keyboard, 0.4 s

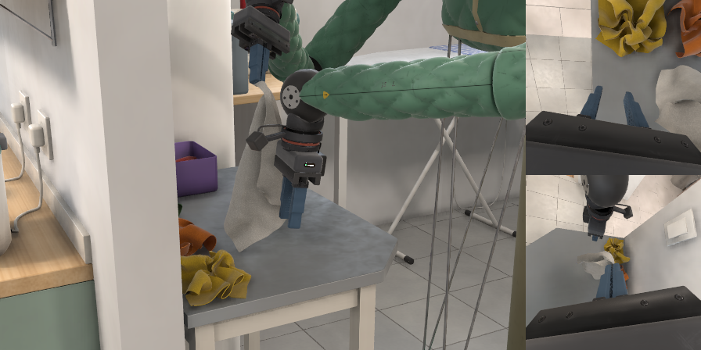R -14 238 1372, -9 76 -65, -70 -51 -50, 2. L 39 448 1210, -14 99 -4, -27 0 96, 39. Base. Camera 560, 0 30 96, 100 2 0

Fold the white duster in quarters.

R> d32 f58 w45 i4 e2 x1
